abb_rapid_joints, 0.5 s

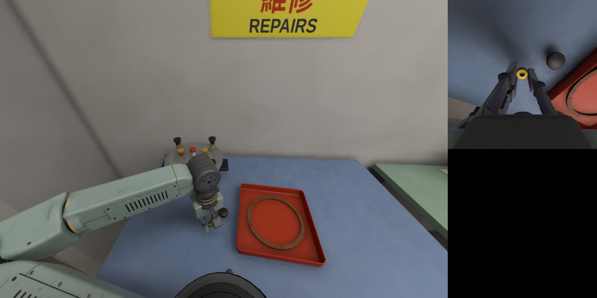R joints -81 100 81 146 77 87 92, 499 34 48, 1 0 -100, 39 -92 0, 19. Torso joints 618. Base. Camera 242 -4 561, 79 -4 -61, -5 -100 0
MoveAbsJ [-81.5,99.9,80.6,145.7,77.1,86.9,92.0], vmax, fine, tool0;
g_MoveTo 19.3;
Set_torso [618.1];
Set_base [0.0,0.0,0.0];

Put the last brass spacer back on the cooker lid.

MoveAbsJ [-85.0,112.0,62.0,133.3,55.1,93.6,67.2], vmax, fine, tool0;
g_MoveTo 13.6;
Set_base [-0.2,0.0,0.0];
